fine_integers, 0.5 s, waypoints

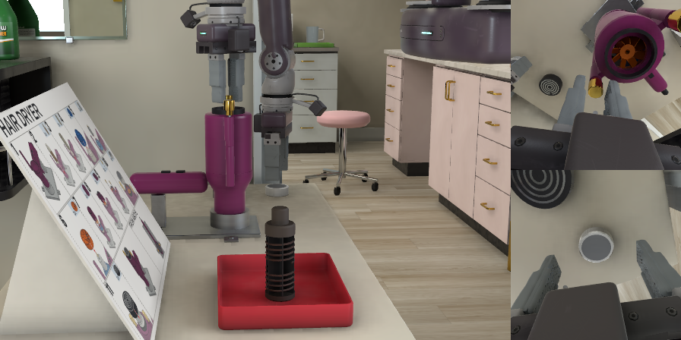R 357 -267 53, 0 -1 -100, -26 -97 0, 94. L 463 -68 227, 0 0 -100, 81 58 0, 26. Base. Camera 499 1253 361, -6 -98 -20, -100 7 0
35671,-26697,5300,31105,-4075,65,9377,46279,-6752,22746,-14391,-27899,31,2627,0,0,0

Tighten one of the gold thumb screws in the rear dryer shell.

35667,-26696,5301,31102,-4074,66,9377,46264,-6704,22748,-14443,-27945,-34,27,-8,8,2
